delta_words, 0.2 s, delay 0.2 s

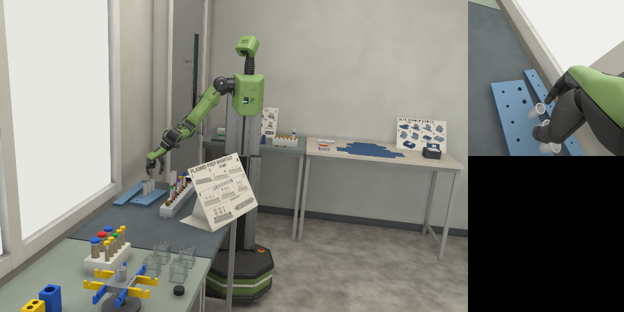R -379 657 2081, -1 100 3, -91 0 -41, 27, tips 15 18 124, 15 76 125, 6 43 74, -10 40 66. Base. Camera 803, 1 25 97, 100 -6 0

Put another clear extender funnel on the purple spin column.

R left 33 down 39 away 36 cw 9 close 1t500501500i500499500m500500500r500501499 B500500500
